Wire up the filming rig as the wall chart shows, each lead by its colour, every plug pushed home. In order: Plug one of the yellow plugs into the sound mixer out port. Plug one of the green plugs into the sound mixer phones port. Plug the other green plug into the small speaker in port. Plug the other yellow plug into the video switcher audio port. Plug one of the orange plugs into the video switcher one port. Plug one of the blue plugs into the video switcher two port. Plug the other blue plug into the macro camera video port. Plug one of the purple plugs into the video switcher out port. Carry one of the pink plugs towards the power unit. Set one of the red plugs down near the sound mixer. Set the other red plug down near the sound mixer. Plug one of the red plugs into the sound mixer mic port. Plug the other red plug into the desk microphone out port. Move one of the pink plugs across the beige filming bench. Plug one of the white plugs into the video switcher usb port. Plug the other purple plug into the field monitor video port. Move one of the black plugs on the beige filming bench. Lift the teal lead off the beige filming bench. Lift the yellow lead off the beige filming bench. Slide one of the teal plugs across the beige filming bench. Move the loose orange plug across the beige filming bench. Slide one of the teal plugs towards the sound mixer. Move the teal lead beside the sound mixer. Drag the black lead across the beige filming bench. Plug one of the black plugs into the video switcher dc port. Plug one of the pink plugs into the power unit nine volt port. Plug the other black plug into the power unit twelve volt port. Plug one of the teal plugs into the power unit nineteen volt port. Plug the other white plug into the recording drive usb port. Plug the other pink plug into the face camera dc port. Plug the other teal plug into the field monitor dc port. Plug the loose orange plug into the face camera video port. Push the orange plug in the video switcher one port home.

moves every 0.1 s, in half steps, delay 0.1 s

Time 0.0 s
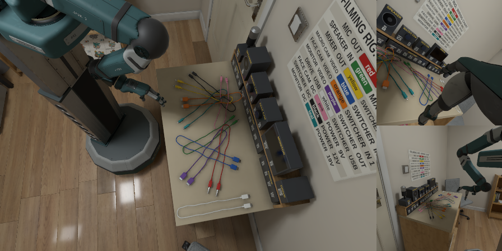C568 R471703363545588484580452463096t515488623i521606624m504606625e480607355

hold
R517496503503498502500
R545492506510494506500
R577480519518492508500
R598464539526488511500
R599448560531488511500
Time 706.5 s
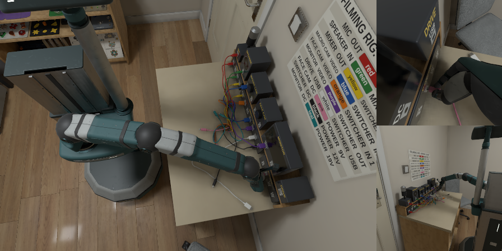C568 R590738290548572550505555417000t511538623i516557626m507545563e476667310

R513500510t508526488
R512500512498498499500
hold
hold
R511500509
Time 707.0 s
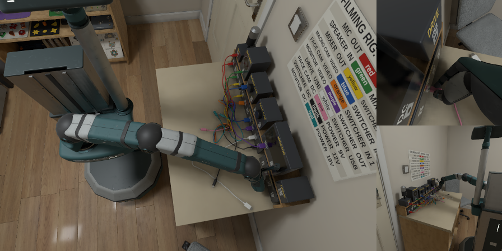C568 R591738291548572550505555417000t509539622i516558626m507545563e477668310

hold
hold
hold
hold
R513500514
R514500515499498497500
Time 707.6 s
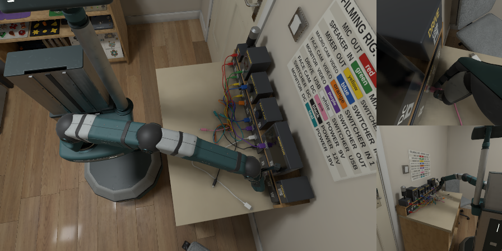C568 R591738291548572550505555417000t508540622i516558626m507545563e477669310

R517500519
R517500519
R515500518
hold
R508498514
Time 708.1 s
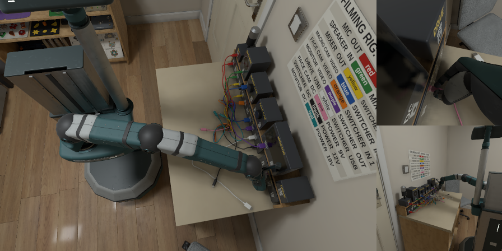C568 R593738292548572551506555417000t509540622i516559626m507545563e478670310

hold
hold
R507498511t507519492i505474489
R505500507t502507498i501491497
R503500506500500500500t500499500i500501500
R500500504t500497500i499503500
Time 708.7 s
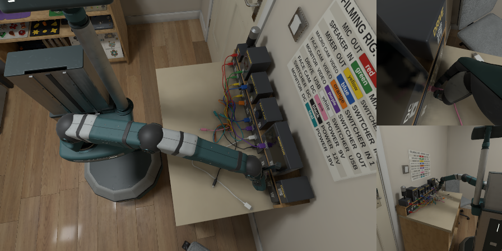C568 R593738292548572551506555417000t508540622i515560626m507545563e477670310

R493494500t501495500i500504499
R482486499t504491501i500504499m500499505
R473478496500502500500t505493502m500499504
R466474494i500500499m500499508
R459470495500502500500t503498501m500500505
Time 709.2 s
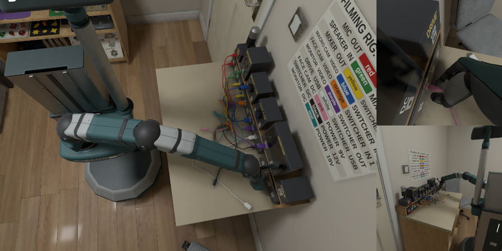C568 R589735291549572550505555417009t512531624i515566626m507544566e475664310

R452468495500502500500i500498500
R450470498m499500502
R456476500t501499500m499500502
R474486501m500500502
R491494499m500500502
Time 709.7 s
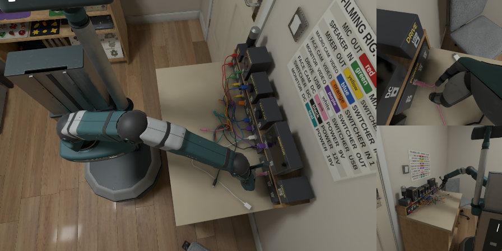C568 R578728290550571549504555416010t515530624i515565626m506544572e467648311

Rm500500502
hold
R496498500500502500500
R476492498
R451482492500504500500
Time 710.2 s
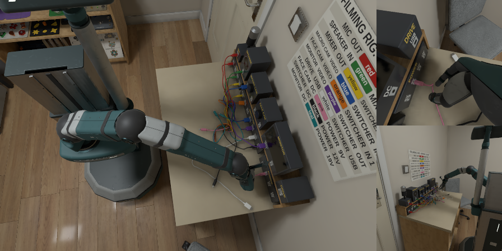C568 R577727290550572549504555416010t515529624i515565626m506543574e466647311

R424472488500506500500
R409468486500506500500
R418472489499506502500
R441480491501504503500
R471492494
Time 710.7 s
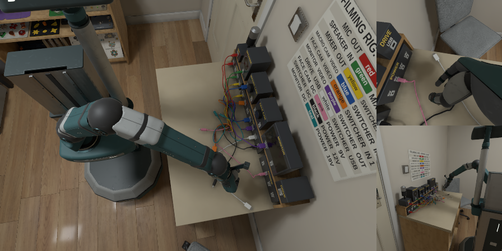C568 R558721287552571547500555416010t515529624i515565626m506543574e452632312

hold
hold
R500500500500500500500
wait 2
B501500500
B508500500
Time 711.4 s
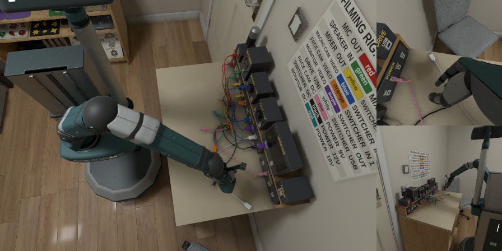C568 R555720287552572546499555416010t515529624i515565626m506543574e450629312

B522500500
B537500500
B549500499
B557500499
B560500500
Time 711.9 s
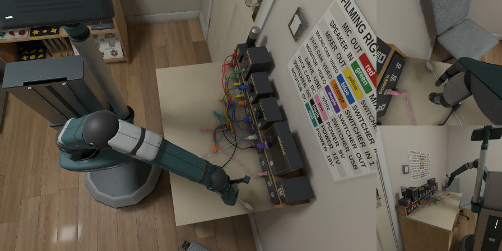C568 R558720273552572546499555416010t515529624i515565626m506543574e452629299

B557500500
B549500500
B538500500
B524500500
hold
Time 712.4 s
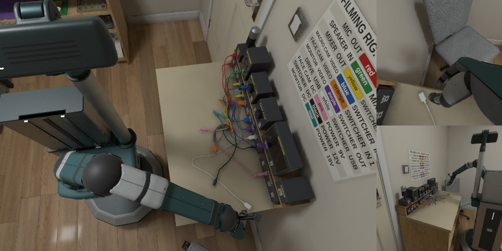C568 R562720247552572547499555417010t515529624i515565626m506543574e456629272

hold
hold
hold
hold
hold
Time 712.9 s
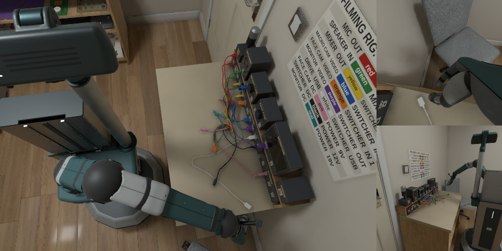C568 R563720244552572546499555416010t515529624i515565626m506543574e457629270

R499496506494484506500t500501500i500499500
R498490511487464514500
R499486518482442522500
R498484524479426527500
R499484530479418527500
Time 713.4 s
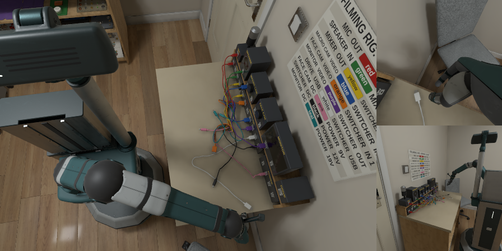C568 R561719247534579551514549414009t515530624i515564626m506543574e458631270

R498488531482414527500
R498492531485414526500
R497496533488412525500
R498500536490412524500
R495502536493412524500
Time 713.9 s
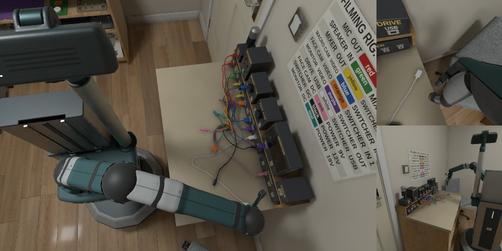C568 R558717254476588541563546438009t515530624i515564626m506543574e466638270

R494502538497412521500
R492502537498410520500
R490502536500410521500
R489502535504410521500
R486502536507410520500
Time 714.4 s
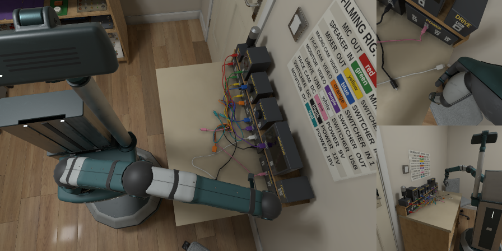C568 R555717262441581502581559497009t515530624i515564626m506543574e475649274

R483502537508412518500
R482502536509412519500
R483500534512412519500
R481502533516412521500
R479500532518412520500
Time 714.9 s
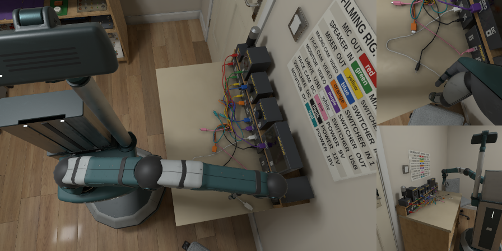C568 R552717270445573459547568557009t515530624i515564626m506543574e481656280

R478500529521414519500
R478498529524414519500
R477498528526416520500
R478498526529416522500
R479500525531416523500
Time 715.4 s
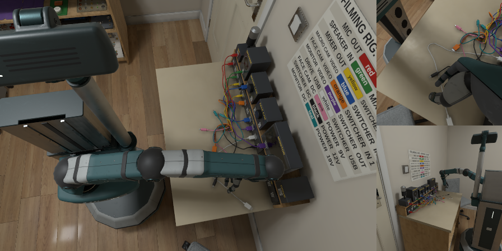C568 R547717277474576440479556580009t515530624i515564626m506543574e481657286

R480504523535418523500
R480516523538420522500
R481530521541422522500
R482544522542426523500
R484550519542432523500
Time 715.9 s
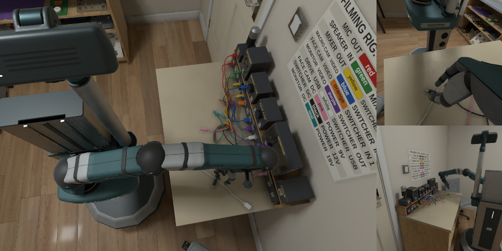C568 R543720284498590457418523553009t515530624i515564626m506543574e481656290

R487542514536446518500
R492530509527462513500
R494516506515480506500
hold
R500498500
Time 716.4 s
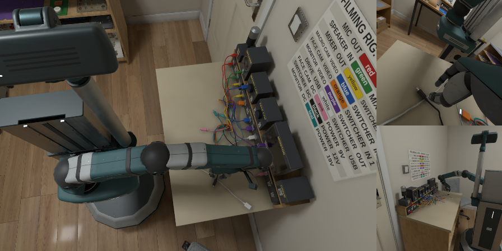C568 R540730288497598483401500517009t515530624i515564626m506543574e483661291

hold
R501502498
R500518496
R500536493500502500500
R500550493
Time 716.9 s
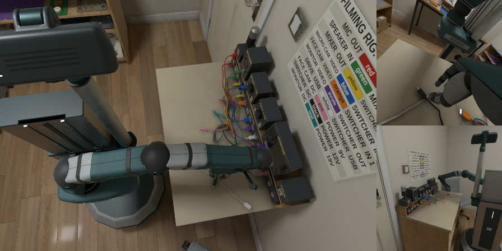C568 R540731288497599483401500516009t515530624i515564626m506543574e483661291

R500554493500502500500
R500544493
R499532495500502500500
R499516497
hold
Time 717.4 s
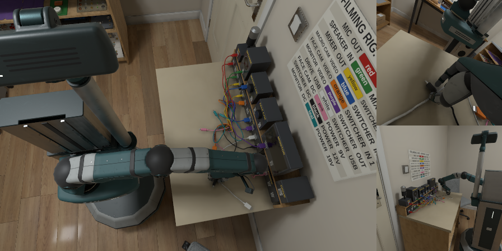C568 R540743286496598483402499518009t515530624i515564626m506543574e485666290

hold
R500504500500500500500t500503501i500495500
hold
Rt500504500i501494500
Rt500506500i501494500
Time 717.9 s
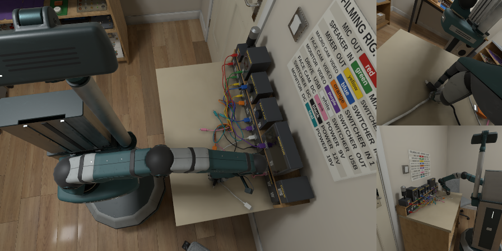C568 R540743286497598483402500518005t515532625i516560626m506544574e485666290

Rt500507500i501494500
Rt500507498i501495498
Rt501516495i502485495m500500498
Rt502525491i504478491m500500497
Rt502527491i504478491m500500497
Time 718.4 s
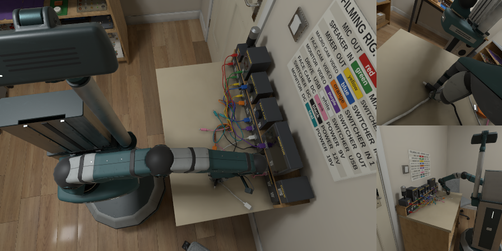C568 R540743286497598483402501518001t516533625i516554625m506544573e485666290

Rt502526490m500500497
Rm500500497
Rm500500497
R496502500m500500497
R497486501
R497468501m500500497
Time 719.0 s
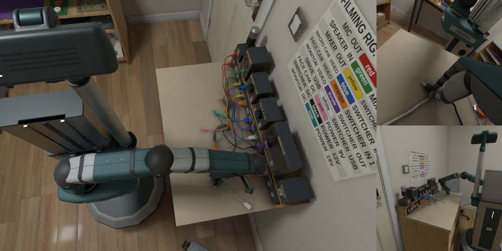C568 R540743286497598483402501518000t515534625i516554626m506544568e485666290

R499456502
R499458502i504478490m500500497
R500476500
R500492500
Rm500501499
